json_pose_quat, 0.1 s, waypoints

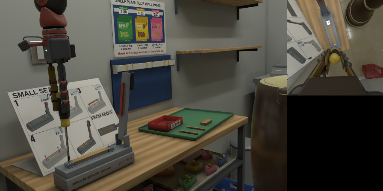R 447 535 243, -1 -1 -100, -99 -12 1, 32. Camera -318 636 380, 90 -41 -17, -42 -90 -5
{"arm": {"position": [0.447, 0.535, 0.243], "rotation": [0.006, 0.747, -0.665, -0.001], "gripper": 0.032}}

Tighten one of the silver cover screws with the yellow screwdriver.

{"arm": {"position": [0.446, 0.534, 0.240], "rotation": [0.006, 0.582, -0.813, 0.002], "gripper": 0.022}}
